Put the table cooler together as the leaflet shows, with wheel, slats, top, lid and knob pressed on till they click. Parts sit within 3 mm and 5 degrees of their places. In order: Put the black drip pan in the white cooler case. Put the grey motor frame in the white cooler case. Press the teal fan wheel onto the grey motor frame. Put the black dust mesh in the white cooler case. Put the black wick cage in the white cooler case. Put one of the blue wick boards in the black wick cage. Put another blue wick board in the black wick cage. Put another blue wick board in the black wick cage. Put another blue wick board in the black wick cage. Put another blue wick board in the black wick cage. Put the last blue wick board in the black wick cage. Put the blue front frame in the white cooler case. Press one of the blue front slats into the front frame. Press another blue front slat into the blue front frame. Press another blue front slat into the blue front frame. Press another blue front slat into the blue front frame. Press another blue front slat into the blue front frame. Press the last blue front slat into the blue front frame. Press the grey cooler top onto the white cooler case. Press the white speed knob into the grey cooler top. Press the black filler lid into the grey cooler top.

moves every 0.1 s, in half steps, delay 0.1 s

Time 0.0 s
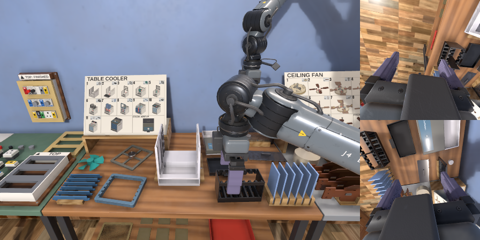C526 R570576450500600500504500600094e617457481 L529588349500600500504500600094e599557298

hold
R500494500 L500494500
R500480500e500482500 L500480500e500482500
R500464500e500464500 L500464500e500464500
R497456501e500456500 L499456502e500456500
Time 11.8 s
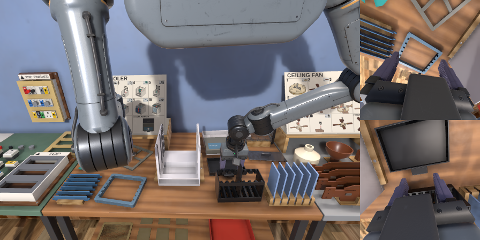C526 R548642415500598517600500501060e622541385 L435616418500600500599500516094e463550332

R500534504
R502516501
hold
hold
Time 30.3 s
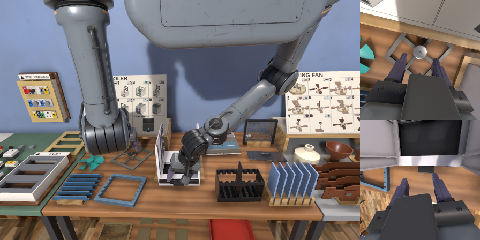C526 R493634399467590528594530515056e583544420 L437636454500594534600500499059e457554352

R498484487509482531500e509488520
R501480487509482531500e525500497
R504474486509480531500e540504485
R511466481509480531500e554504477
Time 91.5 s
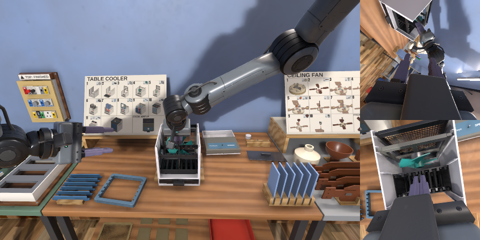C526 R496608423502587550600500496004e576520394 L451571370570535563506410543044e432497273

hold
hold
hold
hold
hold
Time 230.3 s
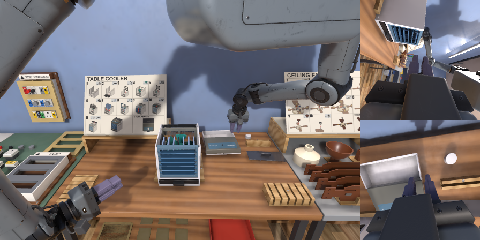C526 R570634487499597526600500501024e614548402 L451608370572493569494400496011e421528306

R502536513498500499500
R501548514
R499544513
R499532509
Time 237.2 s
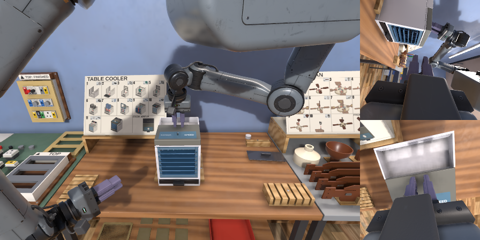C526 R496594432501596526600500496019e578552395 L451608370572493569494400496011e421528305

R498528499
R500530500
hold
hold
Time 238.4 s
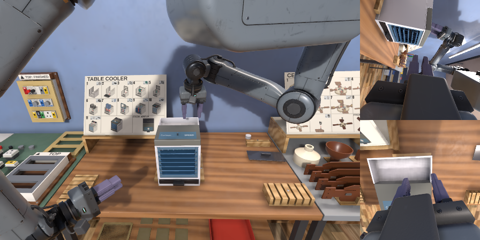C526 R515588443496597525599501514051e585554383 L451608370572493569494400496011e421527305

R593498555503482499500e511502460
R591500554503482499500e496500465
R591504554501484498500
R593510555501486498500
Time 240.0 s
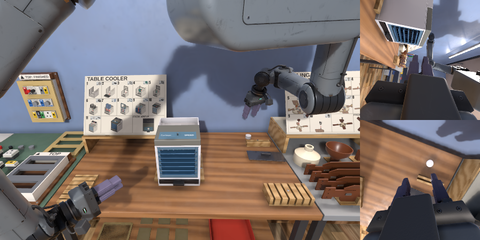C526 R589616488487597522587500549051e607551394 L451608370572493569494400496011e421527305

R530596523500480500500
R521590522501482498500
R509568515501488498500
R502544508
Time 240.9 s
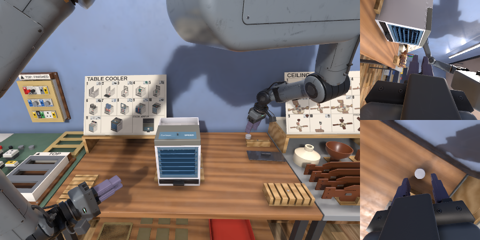C526 R594637494485597520580500560051e614547405 L451608370572493569494400496011e421528306

R487566513
R488558512
R495534509
R499516502
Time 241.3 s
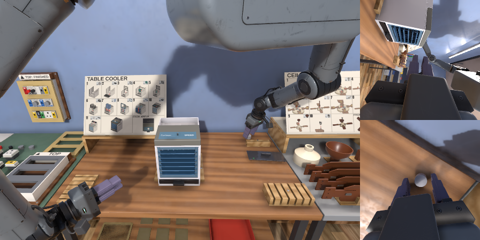C526 R592648496484596521580500560051e609545413 L450608370572493569494400496011e421528305

hold
hold
R499500502500500500468
hold
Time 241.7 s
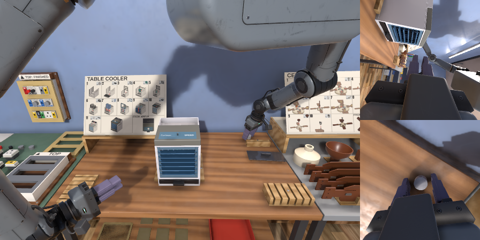C526 R592649496484596521580500560051e609545413 L451608370572493569494400496011e421528306

hold
hold
hold
hold
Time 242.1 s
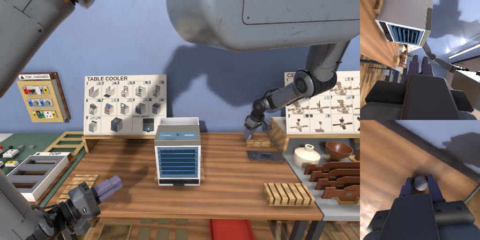C526 R592649496484596521580500560029e609545413 L451608370572493569494400496011e421528306

R500496500
R498480499
R494460494
R476440478
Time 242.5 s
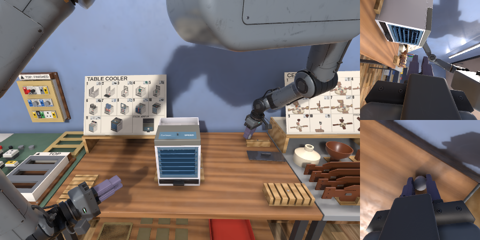C526 R592646496484596521580500560029e610546409 L451608370572493569494400496011e421528306

R456426464
R443424451
R437430445
R432436442e471520436
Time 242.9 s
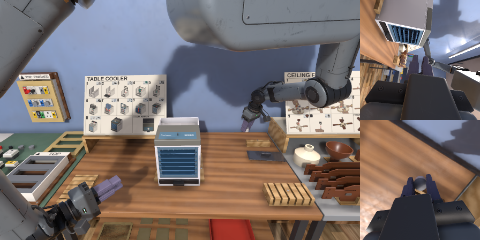C526 R582630488485596522580499560029e610551394 L451608370572493569494400496011e421528306

R431440441e462518439
R430444438
R431446437
R429446436
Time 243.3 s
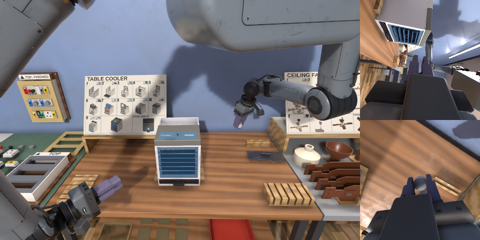C526 R567617474484596521580500560029e603554381 L451608370572493569494400496011e421528305

R429446436
R426448436
R428448437498498499500
R429450436
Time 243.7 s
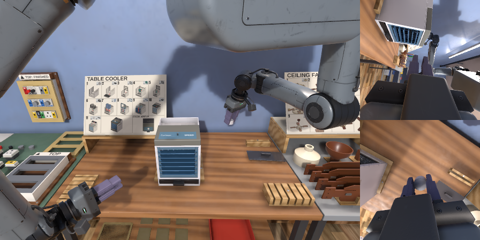C526 R554606462484596521580500560029e597554373 L451608370572493569494400496011e421528305

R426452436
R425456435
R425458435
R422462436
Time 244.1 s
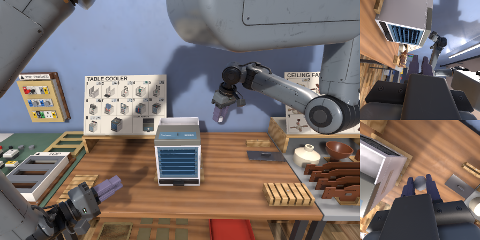C526 R536594446485597521580499560029e596553367 L451608370572493569494400496011e421528305

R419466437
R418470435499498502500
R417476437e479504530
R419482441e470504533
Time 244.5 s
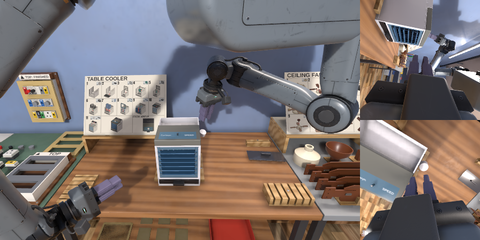C526 R518587431484597521579500561019e595554373 L451608370572493569494400496011e421528305

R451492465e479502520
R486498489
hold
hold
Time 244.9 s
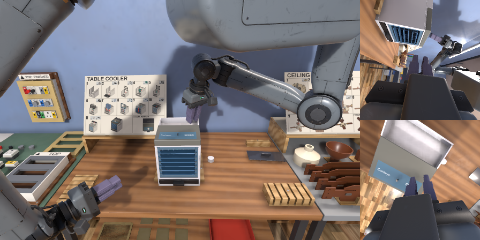C526 R509585425484597521579500561019e593554376 L450608370572493569494400496011e421528305

hold
R515502509500496500532
R534504521500494500500
R557508537500490500500
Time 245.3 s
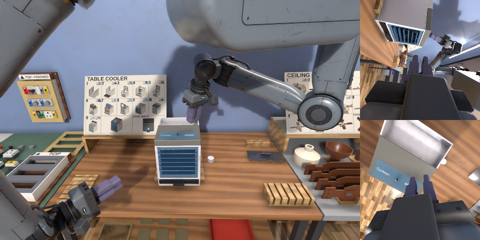C526 R512586427484597520578500563019e594554373 L450608370572493569494400496011e421528305

R574514548500488500500
R580530546500480500500
R575546541501470498500
R565564535501468498500
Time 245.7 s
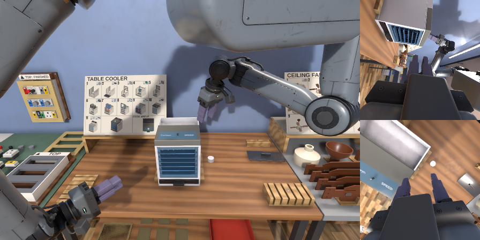C526 R527591436481597517569501572051e592553361 L451608370572493569494400496011e421528305

R552576530502472501500
R537588520502482501500
R522596514500490500500
R509598512
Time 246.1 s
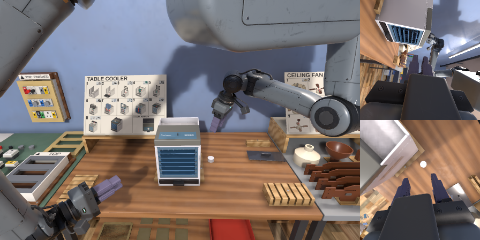C526 R537609441478597514555500584051e605553369 L451608370572493569494400496011e421528305

R494598513
R487596511
R485586509
R488562509
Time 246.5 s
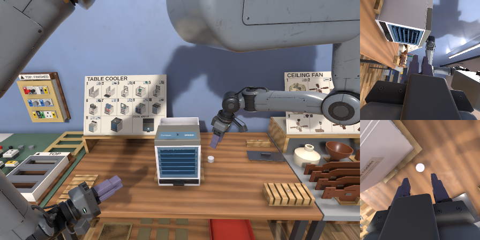C526 R536630444478597513554501584051e611552381 L451608370572493569494400496011e421528305

R491538506
R494518501
hold
R498500499501500498500
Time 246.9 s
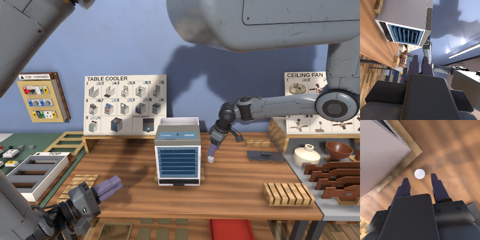C526 R535637445478597514554500584051e610552383 L451608370572493569494400496011e421528305

hold
hold
R495534504
R488564509499500502500
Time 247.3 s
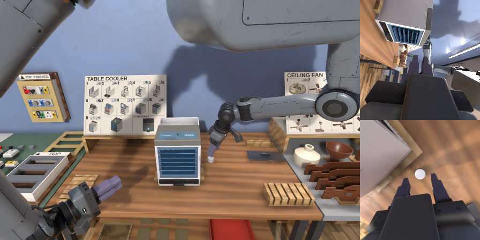C526 R534638446479597514554500584051e609552385 L451608370572493569494400496011e421528305

R485558509
R491534506
R497516501
hold
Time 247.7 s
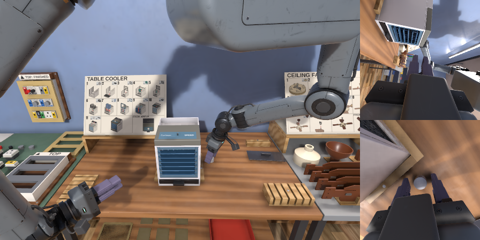C526 R532649447478597514554501584051e604553389 L451608370572493569494400496011e421528305

hold
R500500500500500500468
hold
hold
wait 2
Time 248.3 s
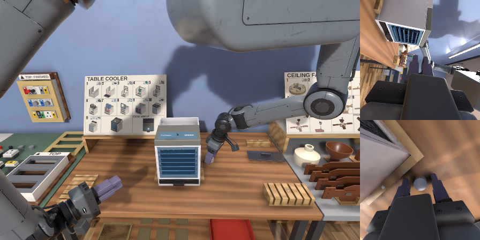C526 R532649447478597514554500584039e604553389 L451608370572493569494400496011e421528305

hold
R500496500
R501480498
R502460497
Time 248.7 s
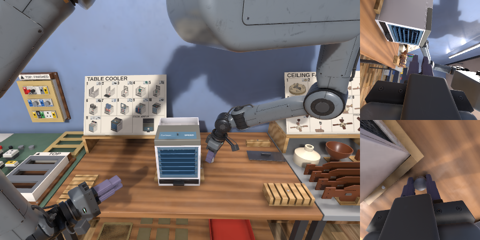C526 R532648447478597514554501584029e605553388 L451608370572493569494400496011e421528305

R501430491
R499406483
R496396479
R496396476
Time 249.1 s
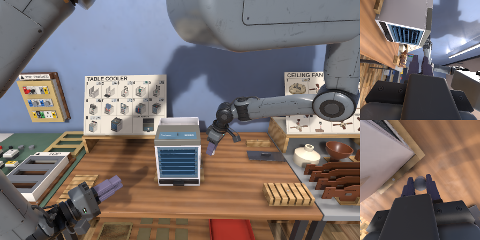C526 R532631444478596514554500584029e610552381 L451608370572493569494400496011e421528305

R494396475
R494396475
R489398472
R482402468
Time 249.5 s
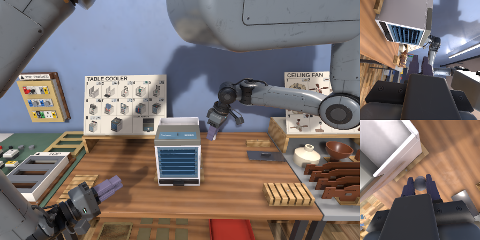C526 R531608439478596514554500584029e601553366 L451608370572493569494400496011e421528305

R469408462
R456416457
R438432452501498498500
R421452449
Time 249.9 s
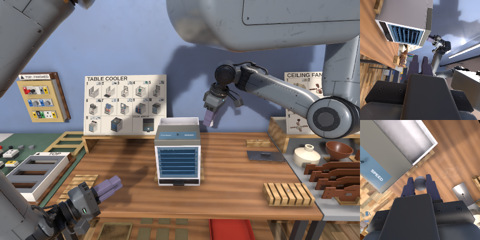C526 R523589430478596514554500584029e590552359 L451608370572493569494400496011e421528305

R410474452e481510542
R403490455e472508553
R406508459497498501500e477506564
R418520466e482504564
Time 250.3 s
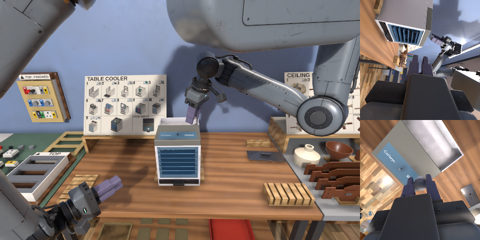C526 R504584420479597515554499584029e586554372 L450608370572493569494400496011e421528305

R450526479e492504547
R480524490e502502527
R497516498
hold
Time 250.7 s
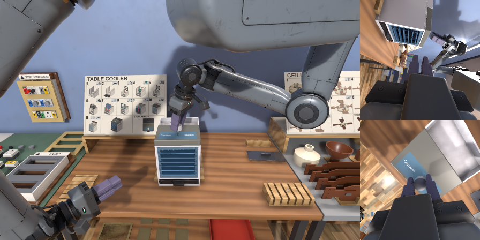C526 R495589416479597514553500585029e585554379 L451608370572493569494400496011e421528305

hold
hold
R498504499
R498510499
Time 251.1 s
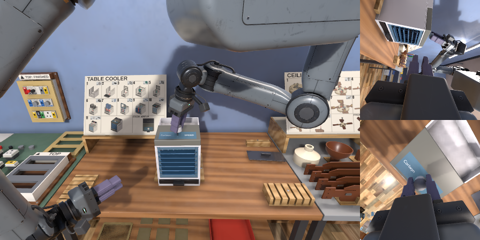C526 R494589416478597513553500585029e586554379 L451608370572493569494400496011e421528305

R498514499
R500514500
R500510500
R500504500
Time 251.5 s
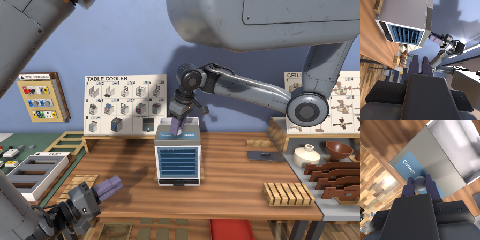C526 R494592416478597513553500585029e587554381 L451608370572493569494400496011e421528305

hold
hold
R500512500
R500524500
R500524500
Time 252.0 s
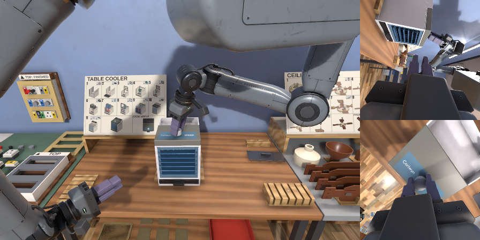C526 R494594416478597513553500585029e588554383 L451608370572493569494400496011e421528305

R500520500
R500508500
R500494500
R500492500
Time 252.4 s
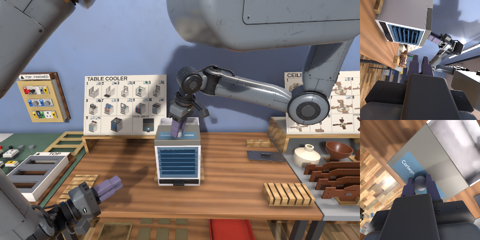C526 R494594416478597514553500585029e588555383 L451608370572493569494400496011e421528306

hold
hold
R500492500502502501516
hold
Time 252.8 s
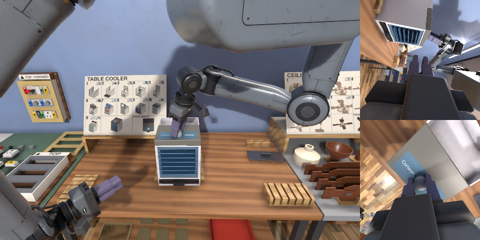C526 R495594416478597513553500585029e588554383 L451608370572493569494400496011e421528305

R500492500500500500500
hold
hold
hold
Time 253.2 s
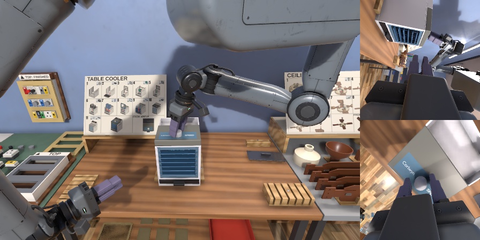C526 R494593416478597514553500585045e588554382 L450608370572493569494400496011e421528305

R503498499
R502482497
R512466496500500500518
R545462504500504500500
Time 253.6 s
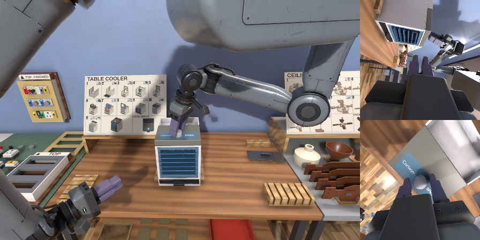C526 R495591415478597514553500585045e587554381 L451608370572493569494400496011e421528305

R578468518500510500500
R599490526503516499500e550494446
R603510530503522499500e570492466
R605522531503526499500e585490480
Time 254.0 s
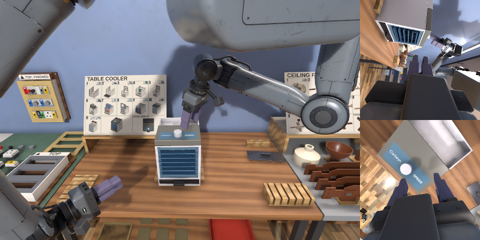C526 R512585419479596516561500579063e597553366 L451608370573493569494400496011e421528305

R605528531503528499500e590484487
R603532530502530501500
R602534532502530501500
R602538529503532499500
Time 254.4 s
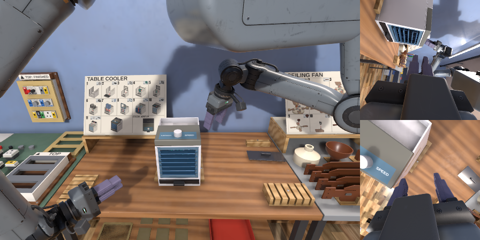C526 R535592426483596522577499564063e617549364 L451608370572493569494400496011e421528305

R602538529504534500500
R602540529503534502500
R600544528503534502500
R596548526502536501500
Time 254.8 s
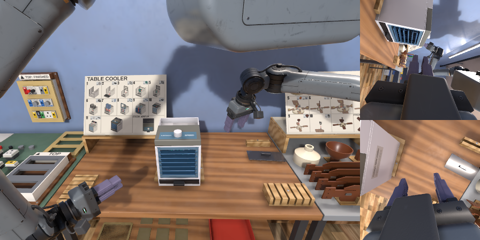C526 R558600433488595528590499543063e641537372 L451608370572493569494400496011e421528305

R599548530502536501500
R594552527503536502500e545460504
R592556526504534500500e535468505
R589562527503534499500e515484495
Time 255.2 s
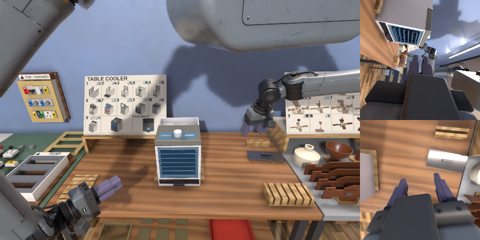C526 R579612439495595532599499516063e651529372 L451608370572493569494400496011e421528305

R582570522502534501500
R569576521502530501500
R556576520503526499500
R533560518503516499500
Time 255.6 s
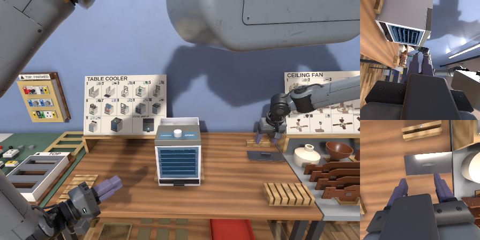C526 R596628444503594533600500492063e648531371 L451608370572493569494400496011e421528305

R516540512502508501500
R506518506
hold
hold
